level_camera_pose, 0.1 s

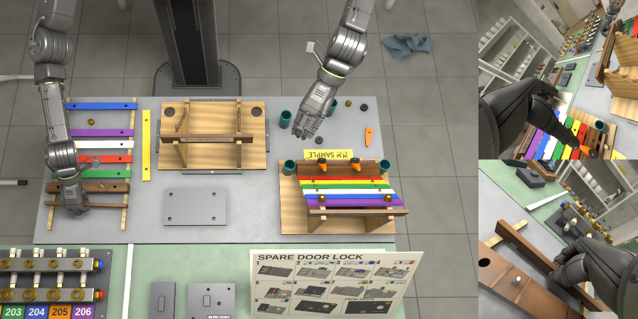R -458 1209 285, 0 100 0, 0 0 -100, 5, tips 13 30 105, 18 47 105, 4 47 105, -8 33 56, -18 33 50. L 169 913 435, 0 99 -10, 56 8 82, 81, tips 13 10 103, 18 -89 104, 3 -90 105, -11 -90 102, -24 -88 86. Base. Camera 1246, 0 94 34, 100 0 0
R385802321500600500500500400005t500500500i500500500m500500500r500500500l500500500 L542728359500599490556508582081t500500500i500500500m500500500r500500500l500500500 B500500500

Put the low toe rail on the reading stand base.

R385797321500600500500500400000t500513496i499494499m500493497 L542728359500599490556509582081
